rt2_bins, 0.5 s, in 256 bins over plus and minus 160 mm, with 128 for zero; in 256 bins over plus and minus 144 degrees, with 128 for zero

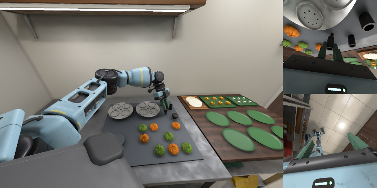R 314 -386 1153, 0 0 -100, 0 -100 0, 110. L 625 326 908, 0 -49 -87, 100 1 0, 21. Base. Head 49 32. Camera 181 67 1313, 56 64 -52, 75 -66 0

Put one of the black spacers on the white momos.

0 128 128 128 128 128 128 0 82 177 181 128 128 135 255 128 128 128 128 128
